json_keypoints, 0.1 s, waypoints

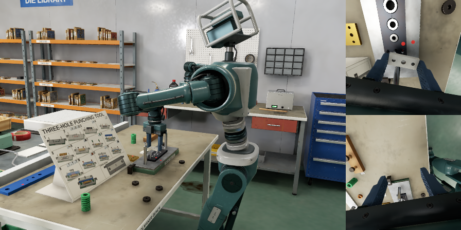R 309 -330 267, 0 0 -100, -100 -2 0, 68. L 353 68 103, 0 0 -100, -96 28 0, 58. Base. Camera -210 1334 561, 34 -92 -21, -94 -35 2
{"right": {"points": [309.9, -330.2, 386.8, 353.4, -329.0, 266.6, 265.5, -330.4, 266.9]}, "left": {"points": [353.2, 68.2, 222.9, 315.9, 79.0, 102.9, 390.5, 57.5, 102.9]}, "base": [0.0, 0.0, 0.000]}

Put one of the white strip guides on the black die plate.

{"right": {"points": [310.0, -330.1, 386.5, 353.5, -328.8, 266.4, 265.6, -330.3, 266.7]}, "left": {"points": [363.8, 66.4, 221.7, 330.6, 70.6, 101.6, 397.9, 62.3, 101.8]}, "base": [-0.3, -0.2, 0.000]}
